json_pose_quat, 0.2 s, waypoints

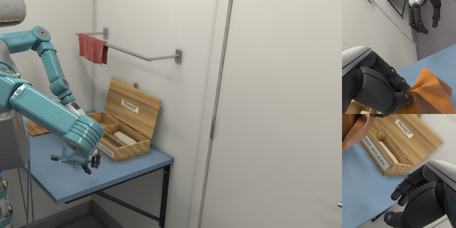R 371 -110 903, 25 23 -94, 71 62 34, 21, tips 15 28 124, 21 65 125, 4 65 125. L 380 109 969, 3 -4 -100, -58 81 -5, 0, tips 17 -35 124, 22 -49 125, 5 -48 125. Base. Camera -52 -1382 1675, 49 80 -36, 87 -49 9
{"right": {"position": [0.371, -0.110, 0.903], "rotation": [0.069, 0.409, 0.896, 0.158], "gripper": 0.021, "thumb": [0.015, 0.028, 0.124], "index": [0.021, 0.065, 0.125], "middle": [0.004, 0.065, 0.125]}, "left": {"position": [0.380, 0.109, 0.969], "rotation": [0.010, -0.304, 0.952, -0.025], "gripper": 0.000, "thumb": [0.017, -0.035, 0.124], "index": [0.022, -0.049, 0.125], "middle": [0.005, -0.048, 0.125]}, "base": [0.000, 0.000, 0.000]}

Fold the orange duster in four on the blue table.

{"right": {"position": [0.372, -0.110, 0.903], "gripper": 0.022}, "left": {"position": [0.381, 0.116, 0.970], "rotation": [0.018, -0.358, 0.933, -0.032], "thumb": [0.021, -0.073, 0.105], "index": [0.017, -0.023, 0.110], "middle": [0.005, -0.036, 0.118]}, "base": [0.000, 0.000, -0.001]}
